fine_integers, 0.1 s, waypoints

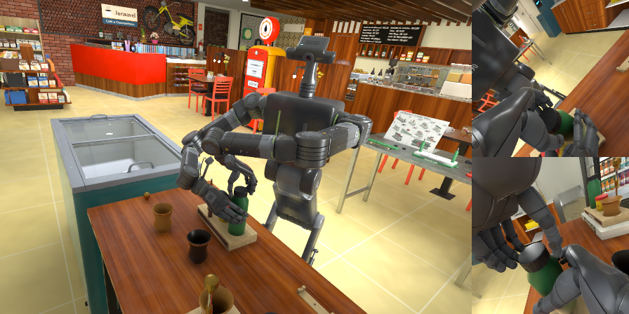R 345 -45 142, -70 50 -51, 57 82 1, 94, tips 15 -8 124, 21 100 126, 4 102 125, -13 102 122, -27 97 106. L 350 -42 211, -2 2 -100, 82 -57 -3, 60, tips 16 -9 125, 21 -84 125, 4 -84 125, -13 -84 121, -27 -87 109. Base. Camera 1091 396 703, -78 -50 -38, -57 81 10
34500,-4455,14179,-6340,-20302,-3752,9389,1525,-822,12421,2060,9970,12613,392,10165,12526,-1264,10161,12163,-2747,9737,10587,34996,-4239,21104,-27597,-14465,74,6026,1554,-882,12461,2115,-8384,12542,354,-8431,12515,-1277,-8446,12146,-2728,-8687,10932,0,0,0

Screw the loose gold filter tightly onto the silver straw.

35304,-5066,14702,-6332,-20244,-3769,9457,1532,-816,12423,2070,10191,12578,392,10207,12542,-1260,10232,12127,-2782,10014,10451,34068,-4250,24619,-27573,-14543,39,6034,1619,-906,12460,2070,-8366,12541,347,-8420,12517,-1274,-8467,12148,-2700,-8584,10927,-30,-47,-2
